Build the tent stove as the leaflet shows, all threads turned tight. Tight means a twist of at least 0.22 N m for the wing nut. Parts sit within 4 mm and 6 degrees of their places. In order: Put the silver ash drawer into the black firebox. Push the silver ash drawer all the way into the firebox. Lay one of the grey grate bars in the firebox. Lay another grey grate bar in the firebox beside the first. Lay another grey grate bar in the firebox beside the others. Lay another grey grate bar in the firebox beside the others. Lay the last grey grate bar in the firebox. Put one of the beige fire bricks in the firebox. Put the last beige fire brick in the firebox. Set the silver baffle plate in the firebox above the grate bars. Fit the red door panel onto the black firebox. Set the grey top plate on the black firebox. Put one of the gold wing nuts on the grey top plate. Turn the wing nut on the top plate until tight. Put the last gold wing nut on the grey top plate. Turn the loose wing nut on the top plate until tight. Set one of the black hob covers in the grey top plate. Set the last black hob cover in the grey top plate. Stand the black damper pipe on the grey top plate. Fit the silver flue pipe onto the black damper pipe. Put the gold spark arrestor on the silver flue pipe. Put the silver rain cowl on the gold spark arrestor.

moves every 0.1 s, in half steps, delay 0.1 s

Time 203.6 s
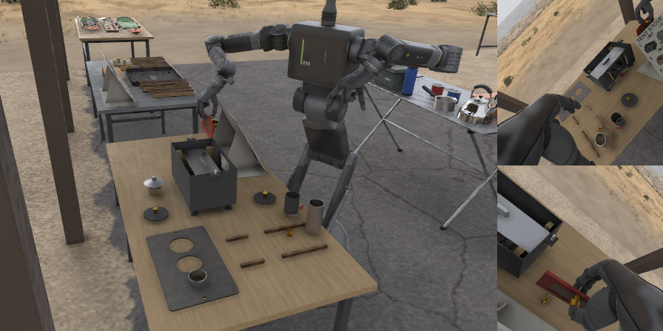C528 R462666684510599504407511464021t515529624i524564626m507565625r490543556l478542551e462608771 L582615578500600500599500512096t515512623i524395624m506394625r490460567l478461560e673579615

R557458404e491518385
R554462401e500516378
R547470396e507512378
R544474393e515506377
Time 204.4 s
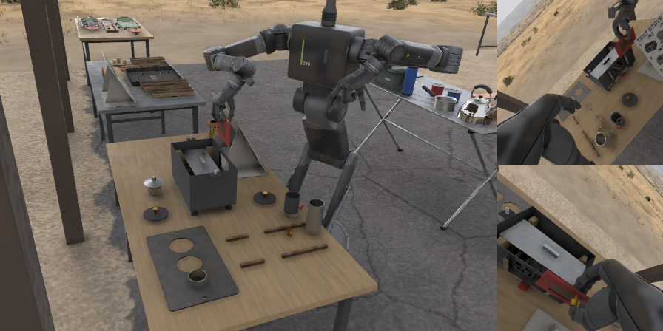C528 R481656643510599504408511464021t515529624i524564626m507565625r490543556l478542551e465613725 L583615577500600500599500512096t515512623i524395624m506394625r490460567l478461560e673579615

R522496399
R517496412
R509496448
R504496480
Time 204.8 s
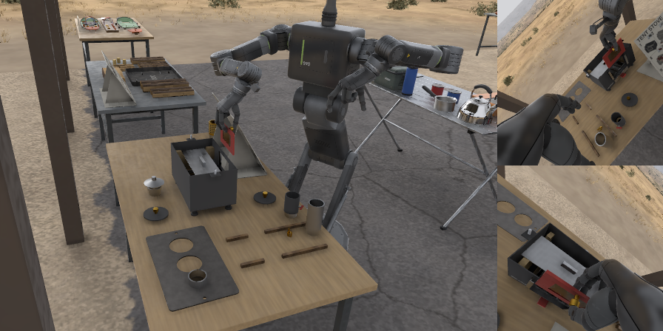C528 R485656624511599504407512464021t515529624i524564626m507565625r490543556l478542551e474612707 L583615577500600500599500512096t515512623i524395624m506394625r490460567l478461560e673579616

hold
hold
hold
hold
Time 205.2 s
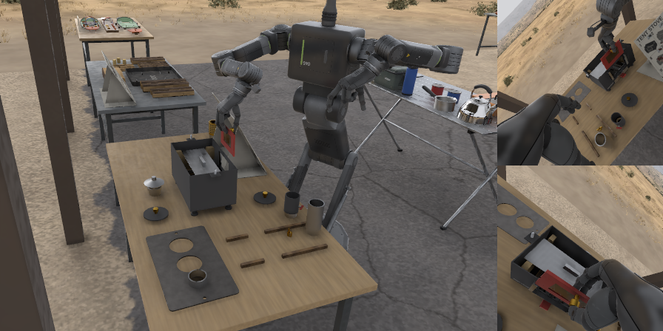C528 R485656623511599504407512464021t515529624i524564626m507565625r490543556l478542551e475612705 L583615578500600500599500512096t515512623i524395624m506394625r490460567l478461560e673579616

R499496502
R499496504
hold
hold
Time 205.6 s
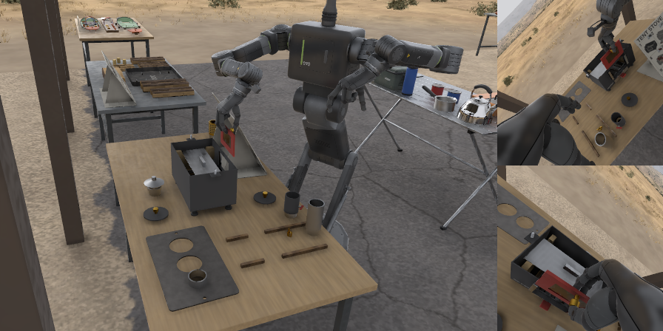C528 R485656623511599504407511464021t515529624i524564626m507565625r490543556l478542551e475612705 L583615577500600500599500512096t515512623i524395624m506394625r490460567l478461560e673579616

hold
hold
R497504503502500501500
R495512502501500503500
